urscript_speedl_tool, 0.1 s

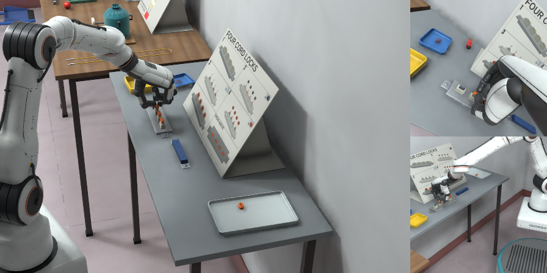R -138 1042 1766, 4 100 2, 96 -4 28, 0, tips 24 55 154, 26 79 157, 9 63 94, -14 60 84, -31 58 76. Base. Camera 1077, 1 55 84, 100 -1 0

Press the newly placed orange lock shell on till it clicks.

speedl(in_tool([-0.004, -0.002, -0.005, -0.09, -0.30, -0.02]), a=5)
rq_move(255)
set_thumb([0.000, 0.000, 0.000])
set_index([0.000, 0.000, 0.000])
set_middle([0.000, 0.000, 0.000])
set_ring([0.000, 0.000, 0.000])
set_little([0.000, 0.000, 0.000])
set_base([0.000, 0.000, 0.00])
